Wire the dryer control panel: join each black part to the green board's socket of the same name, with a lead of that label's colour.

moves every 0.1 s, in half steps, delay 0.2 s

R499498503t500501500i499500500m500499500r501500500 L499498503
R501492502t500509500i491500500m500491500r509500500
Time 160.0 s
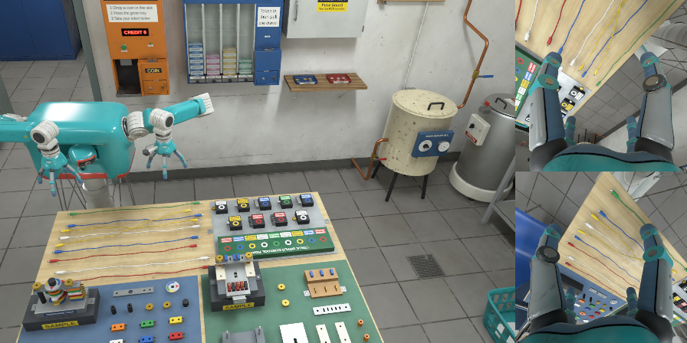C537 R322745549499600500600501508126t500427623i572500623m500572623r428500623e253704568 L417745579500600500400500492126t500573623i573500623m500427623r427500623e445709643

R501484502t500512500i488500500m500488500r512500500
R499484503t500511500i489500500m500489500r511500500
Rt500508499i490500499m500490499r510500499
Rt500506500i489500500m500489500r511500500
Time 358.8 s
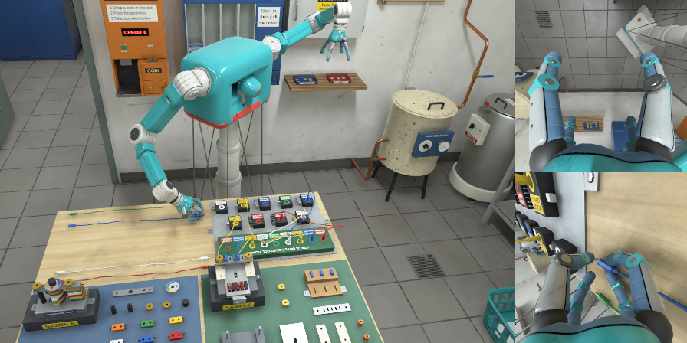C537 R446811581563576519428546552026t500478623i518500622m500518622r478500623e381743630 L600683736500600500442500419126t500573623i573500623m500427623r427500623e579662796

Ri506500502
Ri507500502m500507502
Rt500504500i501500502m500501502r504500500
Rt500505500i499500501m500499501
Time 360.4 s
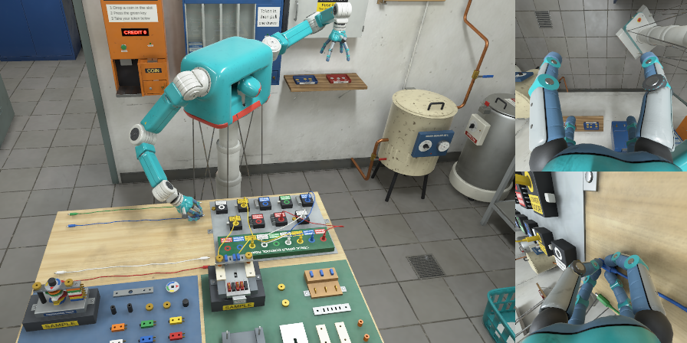C537 R445811581562576519428546552009t500494624i516500622m500516622r492500624e381744630 L600682736500600500442500419126t500573623i573500623m500427623r427500623e579662796

Rt500526478i467500475m500467476r535500466
Rt500532468i460500461m500460461r540500450
Rt500531470i462500462m500462463r539500452
Rt500529472i462500463m500463464r539500454
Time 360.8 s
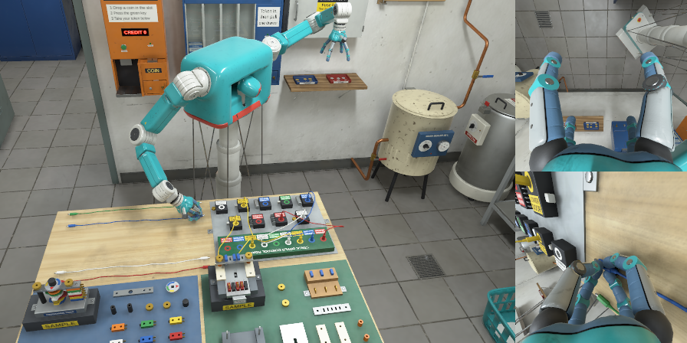C537 R446811581563575519428546552003t500497621i513500621m500513621r495500622e381744630 L600682736500600500442500419126t500573623i573500623m500427623r427500623e579662796

Rm500463463
Ri463500462
Rt500528474
hold
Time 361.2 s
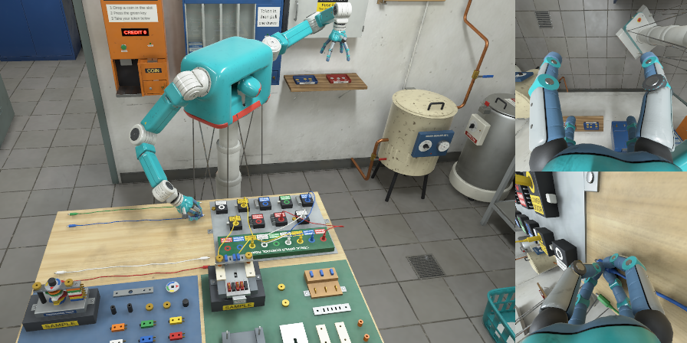C537 R446811581563575519428547552002t500498620i512500621m500513621r494500622e381744630 L600682736500600500442500419126t500573623i573500623m500427623r427500623e579662796

Rr539500453
R497492502
R498470501
R503438498497498502500t500526475i464500464m500463465r538500456
R510410494490490503500t500522481i469500473m500468474r534500466
R519396489482482505500t500520484i471500477m500471478r532500470
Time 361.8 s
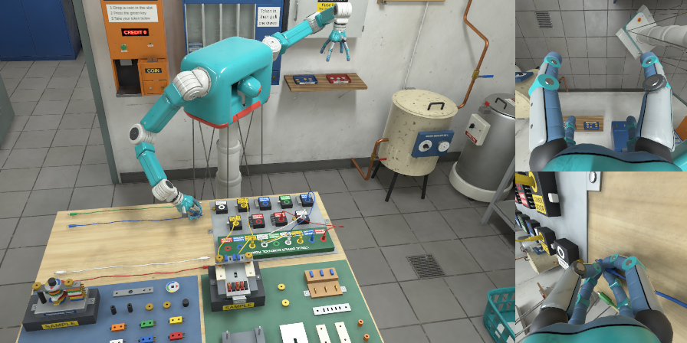C537 R446807581562576519428546552001t500498620i512500621m500513621r494500622e379741631 L600682736500600500442500419126t500573623i573500623m500427623r427500623e579662796

R529398486471472509500
R538410481463466512500
R547424478460464511500
R554436477460464511500
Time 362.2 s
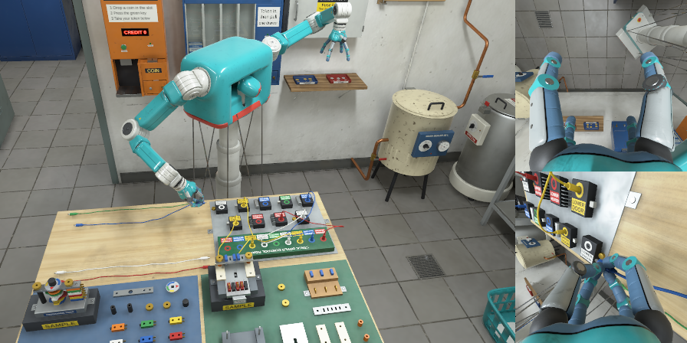C537 R451786578555582515418549530002t500498620i512500621m500513621r494500622e374734623 L600682736500600500442500419126t500573623i573500623m500427623r427500623e579662796

R560448476460464511500
R563460477460464511500
R566470479460462511500
R571478483461462513500
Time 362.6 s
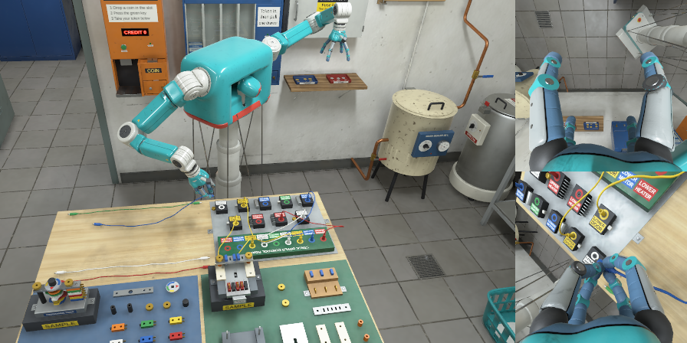C537 R463773573545589502411545492002t500498620i512500621m500513621r494500622e378732607 L600682736500600500442500419126t500573623i573500623m500427623r427500623e579662796

R573484491461464513500
R572490498458464512500
R572494510458464512500
R571498520460464511500
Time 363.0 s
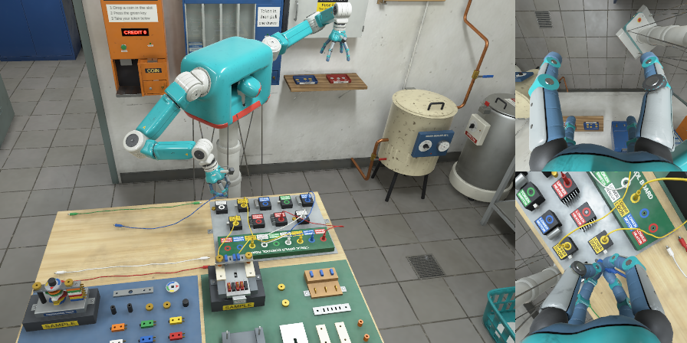C537 R478770569538592486415528455002t500498620i512500621m500513621r494500622e391732592 L600682736500600500442500419126t500573623i573500623m500427623r427500623e579662796

R568502531460464511500
R564504540460464511500
R561508548460464511500
R558514555461464513500
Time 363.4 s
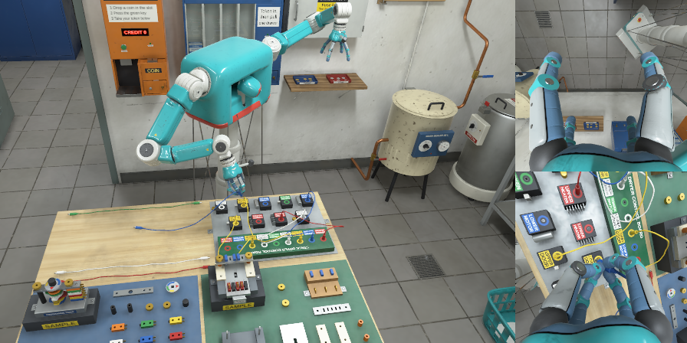C537 R494770574536588468431502428002t500498620i512500621m500513621r494500622e406737585 L600682736500600500442500419126t500573623i573500623m500427623r427500623e579662796

R554522559461464513500
R551534563458464512500e563530511
R548550565458464512500e557528516
R541566562465466511500
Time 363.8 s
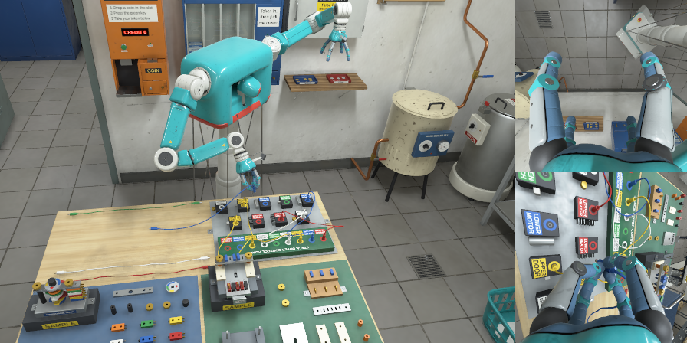C537 R507774586539579453454473415002t500498620i512500621m500513621r494500622e421744586 L600682736500600500442500419126t500573623i573500623m500427623r427500623e579662796

R530582550477476508500
R519584535487488505500e520526532
R509568520494494501500t500523481i468500472m500468473r535500465e510516522
R504544507r535500464e502508512
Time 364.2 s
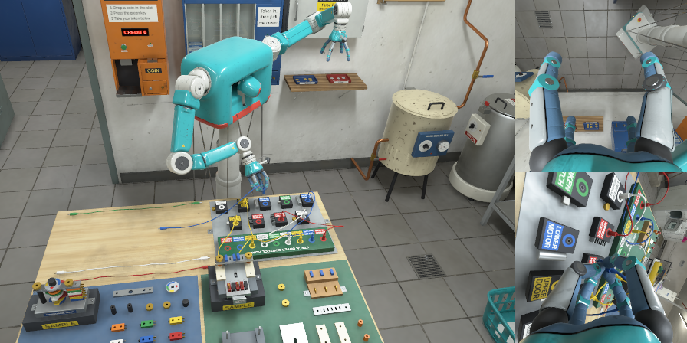C537 R515790598545570445475450417002t500498620i512500621m500513621r494500622e429750593 L600682736500600500442500419126t500573623i573500623m500427623r427500623e579662796

R498520501t500520484i471500477m500471478r532500470
R498504501
hold
hold
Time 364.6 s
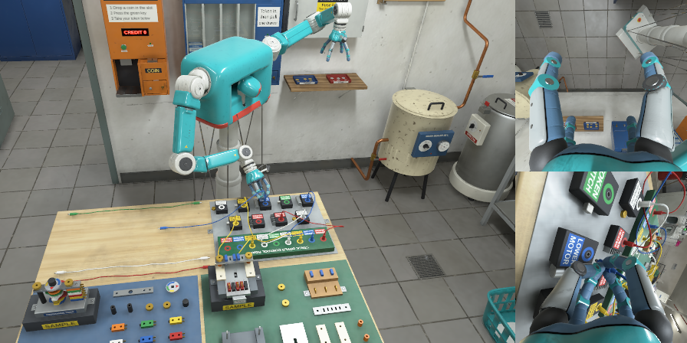C537 R516799599546569444477449417001t500498620i512500621m500513621r494500623e429751595 L600682736500600500442500419126t500573623i573500623m500427623r427500623e579662796

R504504507
R507512512
R505512509
R501510502
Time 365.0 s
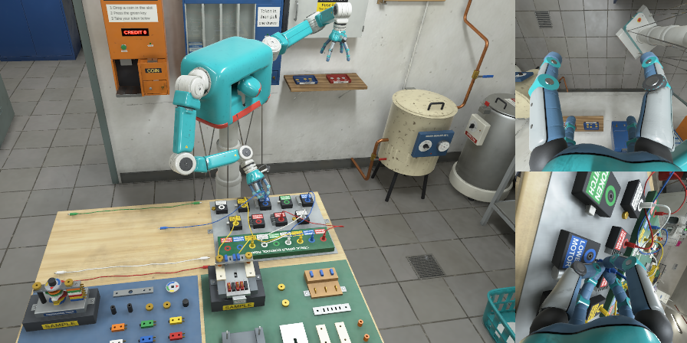C537 R517800601546569444477449417001t500498620i512500621m500513621r494500623e430752596 L600682736500600500442500419126t500573623i573500623m500427623r427500623e579662796

R498510501
R498508501
R498508501
R498510501t500522481i468500472m500468473r535500465
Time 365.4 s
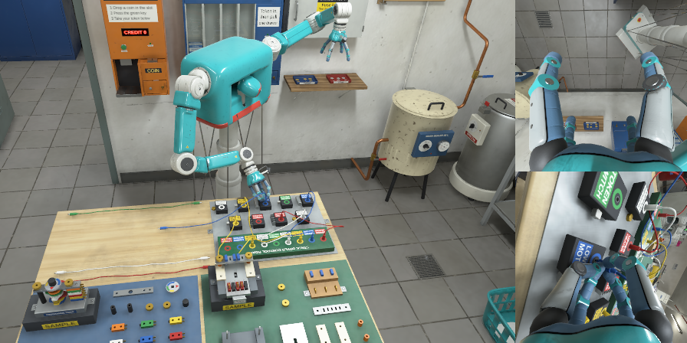C537 R517802601546569444477449417001t500498620i512500621m500513621r494500623e430753597 L600682736500600500442500419126t500573623i573500623m500427623r427500623e579662796

Rt500525477i465500467m500465468r538500459
Rt500527474i463500462m500462463r540500453
hold
hold
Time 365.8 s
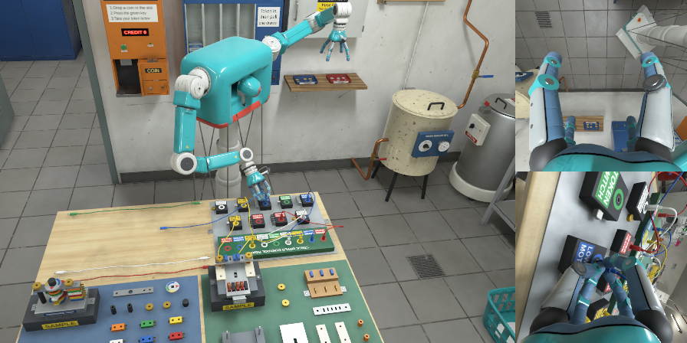C537 R517803601546569444477449417001t500499620i512500621m500514621r494500622e430753597 L600682736500600500442500419126t500573623i573500623m500427623r427500623e579662796

hold
R499510498
R499516498
R499520498
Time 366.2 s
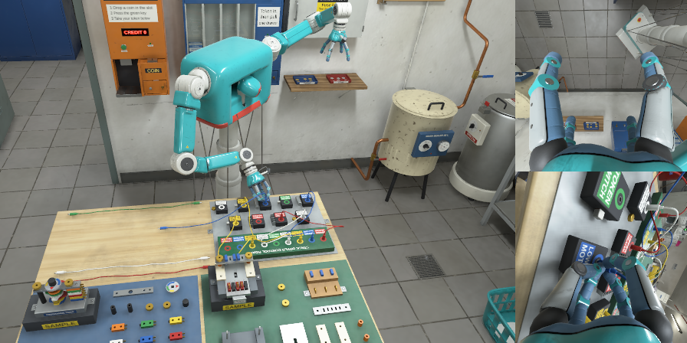C537 R517804601546569444477449417001t500499620i512500621m500514621r494500622e430753598 L600682736500600500442500419126t500573623i573500623m500427623r427500623e579662796

R499524498
R499524498
hold
hold
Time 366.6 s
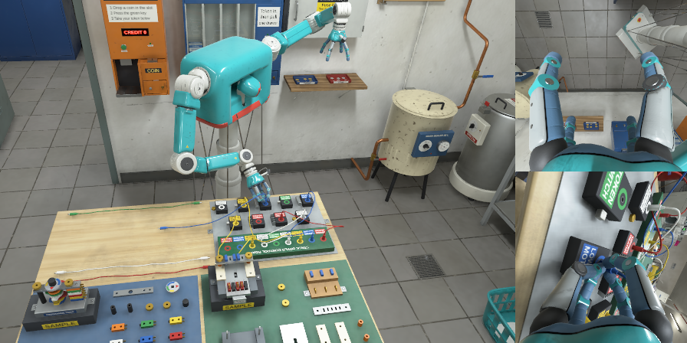C537 R517805601547568443476448418001t500500620i512500621m500514621r494500622e430754598 L600682736500600500442500419126t500573623i573500623m500427623r427500623e579662796

R499510498e506498494
R499504498
R499498498
R499494498
hold
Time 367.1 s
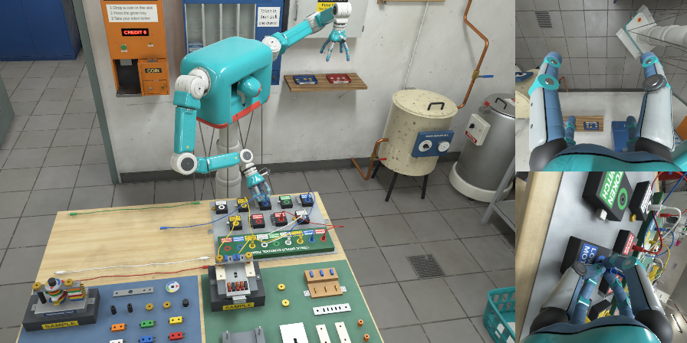C537 R517805601546569444476449417001t500500620i512500621m500514621r494500622e430753597 L600683736500600500442500419126t500573623i573500623m500427623r427500623e579662796

R500494500t500522480i467500470m500466470r536500462
Rt500521482i469500473m500467473r535500465
Rt500524478i466500467m500464467r538500459
Rt500524477i465500466m500463466r538500457
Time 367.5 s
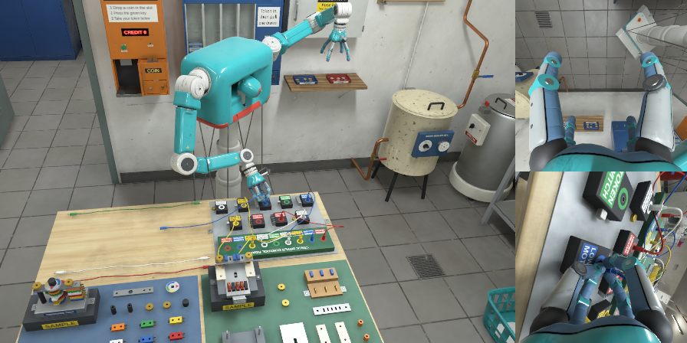C537 R517805601546570445477449417001t500499620i512500621m500514621r494500622e430753597 L600682736500600500442500419126t500573623i573500623m500427623r427500623e579662796

R500496500t500515486i472500477m500470477r530500471
Rt500496498i491500494m500489494r507500492
Rt500481503i508500501m500506501r487500500
Rt500480504i510500502m500509502r485500501
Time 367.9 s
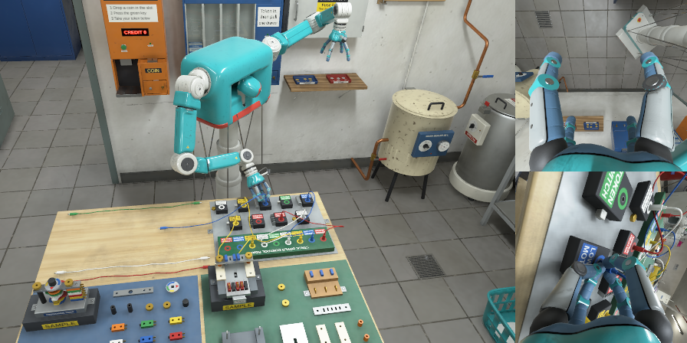C537 R517804601546569445477449417002t500498619i512500621m500514621r493500622e430753597 L600682736500600500442500419126t500573623i573500623m500427623r427500623e579662796

R498494501i511500502m500509502r487500502
R497490504t500492502i508500502m500508502
R488474511t500495502i503500501m500502501r494500502
R478452519t500496501i499500500r497500501
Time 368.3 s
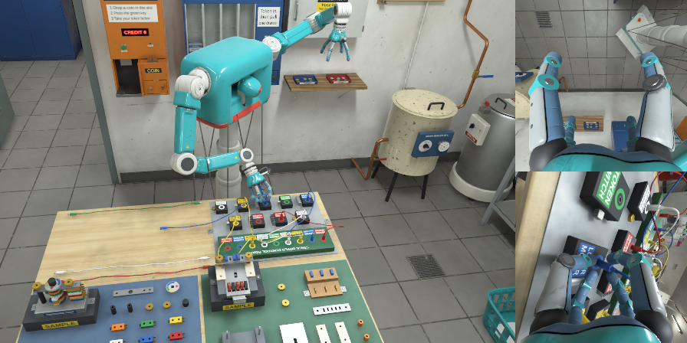C537 R517803601546569444477449417029t500480622i522500623m500523623r480500623e430753597 L600682736500600500442500419126t500573623i573500623m500427623r427500623e579662796

R463424512t500499500m500498500r499500500e477486483
R448406493502500503500t500501500i499500500e466472464
R431416458506490519500e451444436
R415440430509478536500t500501500e437412412
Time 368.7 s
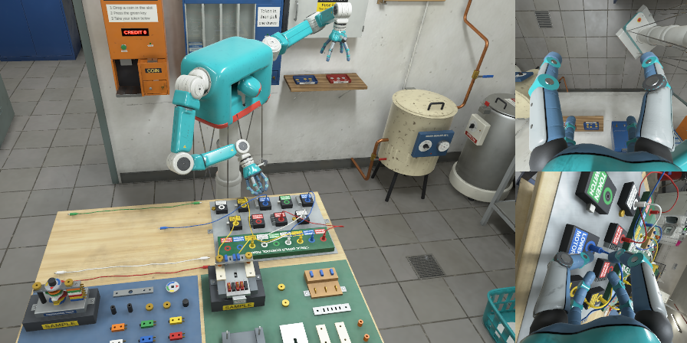C537 R510788602545570445477449417031t500477623i522500623m500522623r478500623e424750593 L600682736500600500442500419126t500573623i573500623m500427623r427500623e579662796

R409458423511472544500e435386408
R408470425513470548500e439372420
R409480432514470550500e448370435
R410486438514470550500
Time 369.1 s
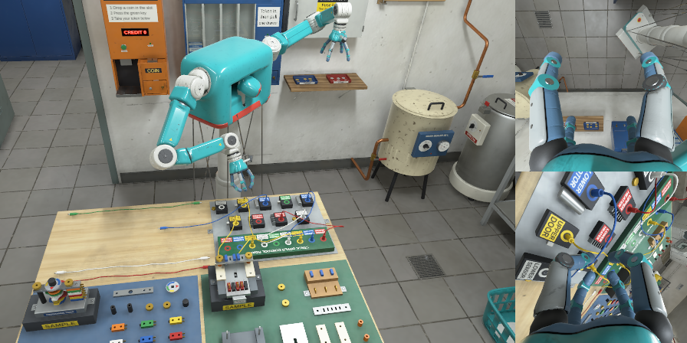C537 R490778587530586459510454412030t500478623i522500623m500522623r478500623e411726574 L600682736500600500442500419126t500573623i573500623m500427623r427500623e579662796

R413488443516470549500
R413490448516470549500
R414494452514470550500
R411496456514470550500
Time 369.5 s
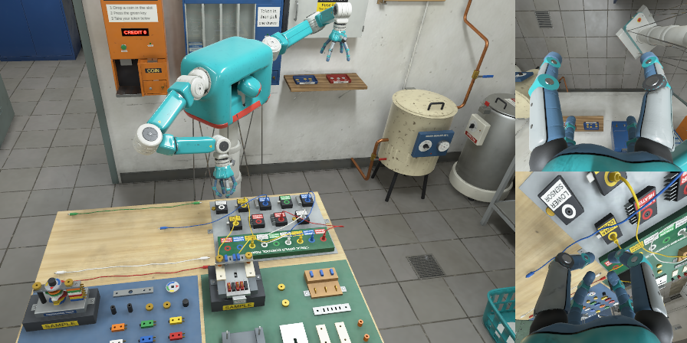C537 R470776574503596473544474414030t500478623i522500623m500522623r478500623e403701567 L600682736500600500442500419126t500573623i573500623m500427623r427500623e579662796

R408496458514470550500
R407498460514470550500
R403502465514470550500
R399504467514470550500
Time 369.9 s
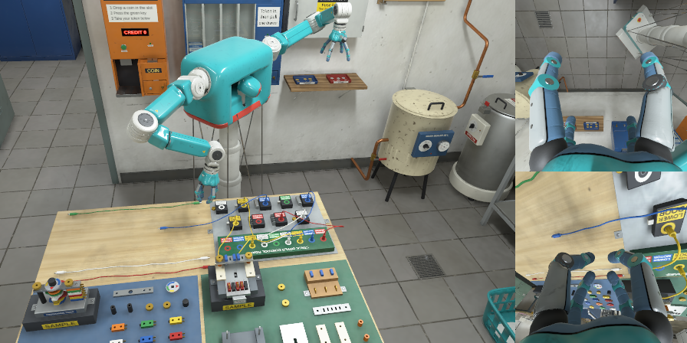C537 R449776564472594481567504426030t500478623i522500623m500522623r478500623e401690566 L600682736500600500442500419126t500573623i573500623m500427623r427500623e579662796

R391506469514470550500
R386512472512472546500
R387520474510478534500
R394528479506486519500
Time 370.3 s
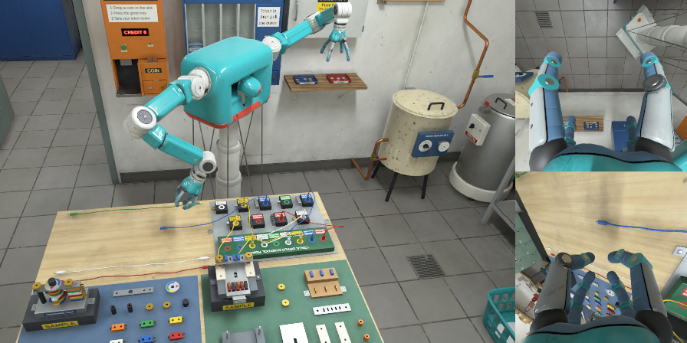C537 R425777557444581481574538444030t500478623i522500623m500522623r478500623e399688567 L600682736500600500442500419126t500573623i573500623m500427623r427500623e579662796

R422534488500494509500
R456534495499498503500
R483520498
hold
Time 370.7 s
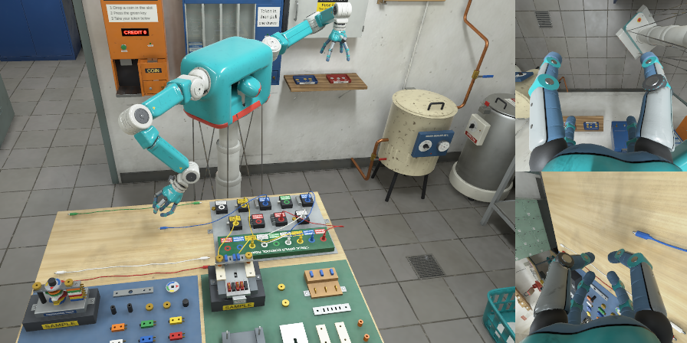C537 R407784554438575479573546450030t500478623i522500623m500522623r478500623e395687569 L600682736500600500442500419126t500573623i573500623m500427623r427500623e579662796

R501498502
hold
hold
hold
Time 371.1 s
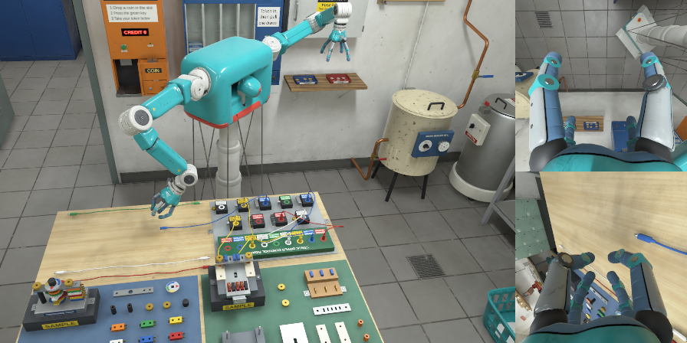C537 R407785554438575479573546450030t500478623i522500623m500522623r478500623e395688569 L600682736500600500442500419126t500573623i573500623m500427623r427500623e579662796

hold
R502498499
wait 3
R503516510500504500500
R508538518500506500500
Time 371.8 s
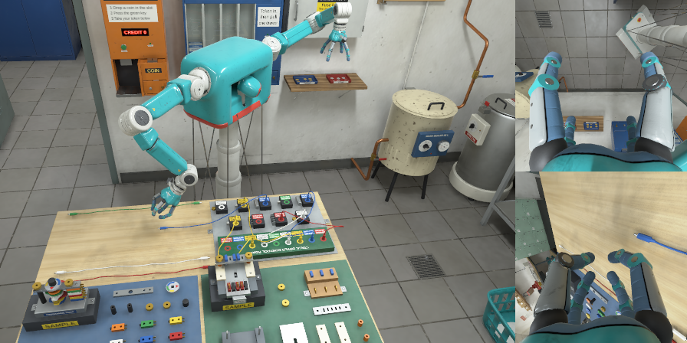C537 R407785554438575479573546450030t500478623i522500623m500522623r478500623e395688569 L600682736500600500442500419126t500573623i573500623m500427623r427500623e579662796

R508558523500506500500
R508570523500508500500
R506576519500506500500
R505574513500504500500
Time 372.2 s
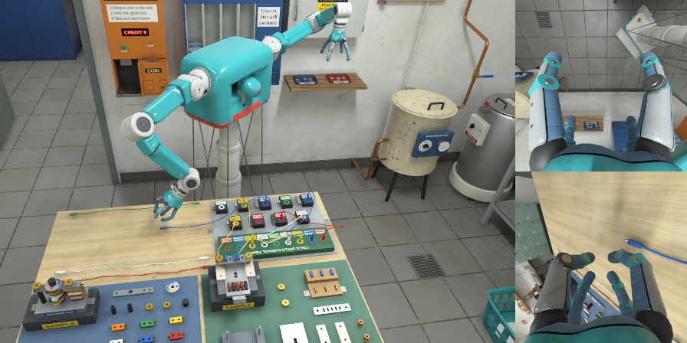C537 R409795558437575482571546447030t500478623i522500623m500522623r478500623e397700570 L600682736500600500442500419126t500573623i573500623m500427623r427500623e579662796

R504556507
R502538503
R501518502
R499506503
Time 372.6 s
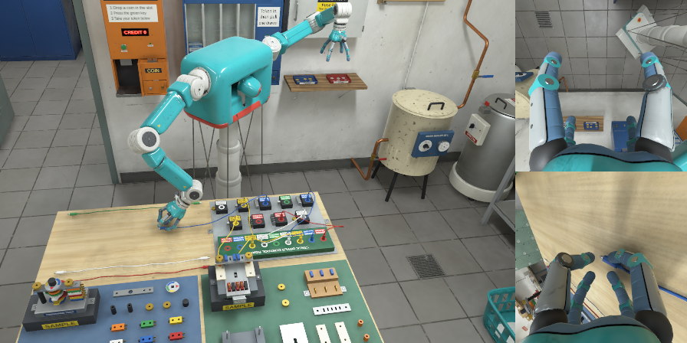C537 R410810560436575483569546445030t500478623i522500623m500522623r478500623e400712572 L600682736500600500442500419126t500573623i573500623m500427623r427500623e579662796

Rm500503501
Ri504500502
Rm500504501
Rt500505500i499500502m500498501r505500500
